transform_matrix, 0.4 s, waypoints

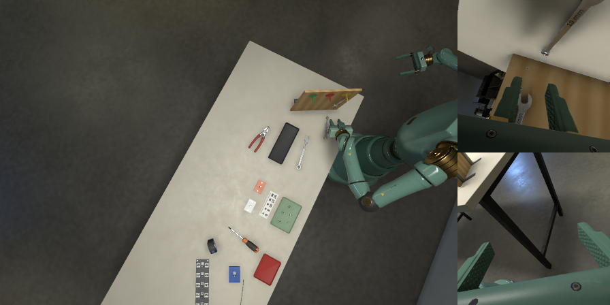R 356 -368 11, 59 69 -42, 67 -71 -23, 110. L 401 223 90, 50 -56 -67, 68 72 -10, 32. Base. Camera 537 925 1434, 11 -11 -99, -69 -72 1
right matrix: 0.452 0.671 0.587 0.356 0.150 -0.706 0.692 -0.368 0.879 -0.225 -0.420 0.011; gripper: 0.110
left matrix: -0.536 0.683 0.496 0.401 0.406 0.724 -0.557 0.223 -0.740 -0.097 -0.666 0.090; gripper: 0.032
base: 0.000 0.000 0.000

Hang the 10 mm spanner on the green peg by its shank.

left matrix: -0.608 0.752 0.256 0.402 0.681 0.659 -0.319 0.235 -0.408 -0.019 -0.913 0.085
